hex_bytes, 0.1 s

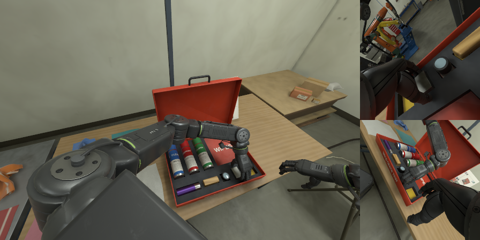R 428 484 158, -1 100 0, -70 -1 71, 60, tips 13 3 105, 18 75 106, 3 76 105, -11 76 102, -23 77 91. L 278 604 231, 1 100 -1, -29 1 96, 56, tips 13 -6 105, 18 -73 105, 3 -75 105, -10 -73 102, -23 -72 92. Base. Head 35 46. Camera 645, 0 72 70, 100 0 0

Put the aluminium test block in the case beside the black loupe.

8017FB8008008008004278008008008008008008008008008008008008008008007FC80179C80080080049C800800800800800800800800800800800800800800800800800800800800
